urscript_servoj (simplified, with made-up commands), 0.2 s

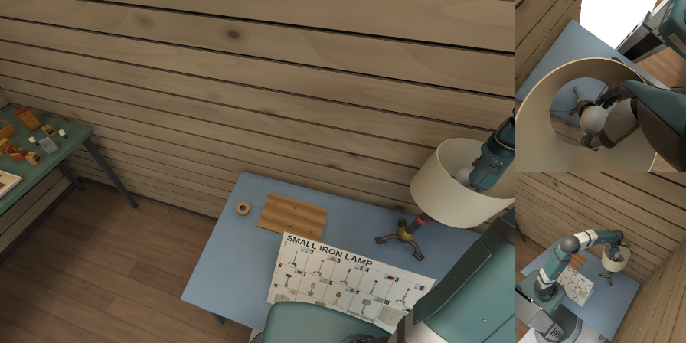R joints 22 29 85 66 171, 584 -227 1167, 59 -14 -80, -78 18 -60, 65, tips 15 7 124, 24 86 126, 7 86 125. Torso joints 742. Base. Camera 12 197 1693, 60 20 -78, 32 -95 0
servoj([0.3927, 0.5005, 1.4827, 1.1582, 2.9810])
rq_move(83)
set_thumb([0.015, 0.007, 0.124])
set_index([0.024, 0.086, 0.126])
set_middle([0.007, 0.086, 0.125])
set_torso([0.742])
set_base([0.000, 0.000, 0.0000])

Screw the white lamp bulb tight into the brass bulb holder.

servoj([0.4033, 0.4990, 1.4851, 1.1574, 2.8395])
set_index([0.023, 0.087, 0.126])
set_middle([0.007, 0.087, 0.125])
set_base([0.000, 0.000, 0.0003])
